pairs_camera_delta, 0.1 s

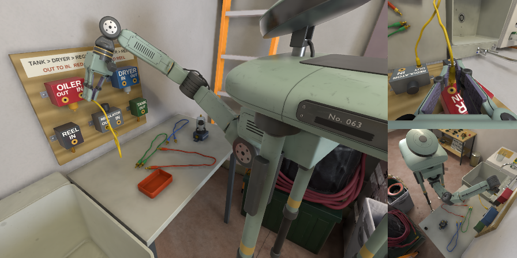R -378 -122 699, -36 92 16, -51 -5 -86, 14. Base. Camera 577, -1 -87 -49

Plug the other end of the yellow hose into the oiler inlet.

position x=+0 y=-3 z=+1 rotation rx=+0.2 ry=-0.2 rz=+0.0 grip=-14 | base forward=+0 left=+0 turn_left=+0.0
